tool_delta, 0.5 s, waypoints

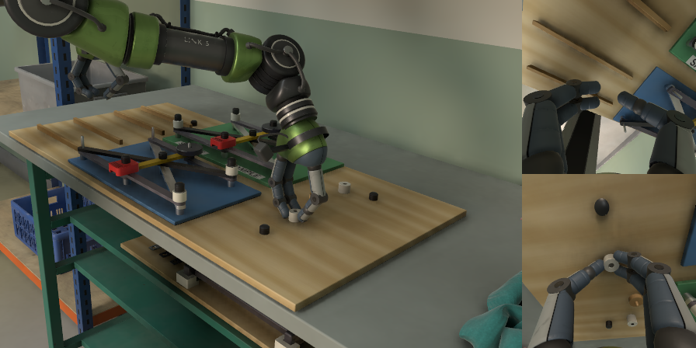R 74 398 847, 0 100 0, -64 0 77, 11, tips 0 -14 144, 12 15 146, -12 14 146. L -336 322 1221, 1 100 0, 93 0 -37, 21, tips 0 20 129, 12 -19 131, -12 -19 131. Base. Camera 429, 1 37 93, 100 -4 0

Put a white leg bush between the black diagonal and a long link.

R506516459500500499490t500511495i500491496m500492497 L500499500500500500499t500500500i500500500m500500500 B500500500
